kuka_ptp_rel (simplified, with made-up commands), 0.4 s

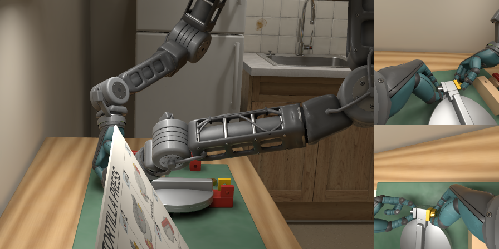R joints 9 26 -41 87 54 -57 73, 394 -40 47, -35 82 -46, 58 -20 -79, 10, tips 14 29 124, 15 63 125, 7 44 64, -10 41 57. L joints 3 22 -33 86 60 -42 7, 414 36 51, -31 -60 -74, -94 31 14, 6, tips 16 -31 124, 16 -60 125, 7 -44 65, -10 -42 57. Torso joints 679. Base. Camera 742 1114 496, -38 -89 -25, -92 38 4

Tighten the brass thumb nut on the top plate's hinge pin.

R: PTP_REL {A1 4.66, A2 -3.49, A3 1.31, A4 -10.45, A5 11.16, A6 -8.78, A7 -3.78}
R: GRIP(0.0)
R: SET_middle({middle_x 0.0, middle_y 1.0, middle_z -0.6})
R: SET_ring({ring_x 0.0, ring_y 2.1, ring_z -1.1})
L: PTP_REL {A1 -4.07, A2 1.13, A3 0.11, A4 -0.21, A5 16.15, A6 12.16, A7 -23.47}
L: GRIP(0.0)
L: SET_middle({middle_x 0.1, middle_y -1.0, middle_z -0.7})
L: SET_ring({ring_x 0.0, ring_y -0.9, ring_z -0.7})
